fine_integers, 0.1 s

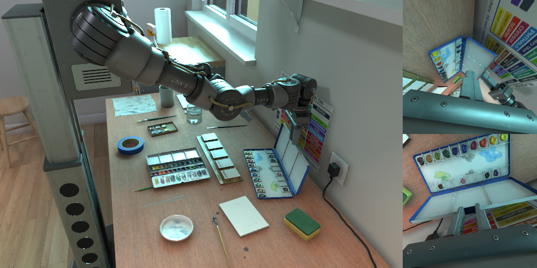R 687 -163 155, 2 -1 -100, 21 98 0, 24. L 601 51 139, 47 -74 -48, 59 -14 79, 0. Base. Camera 94 -1004 786, 23 82 -53, 96 -28 0
68693,-16273,15527,3374,31030,-68,2368,60146,5078,13913,18203,9994,801,0,0,0,0

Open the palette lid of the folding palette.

69828,-16533,15197,3390,30957,-100,2159,58669,9233,12616,18197,9971,782,0,6,0,-4
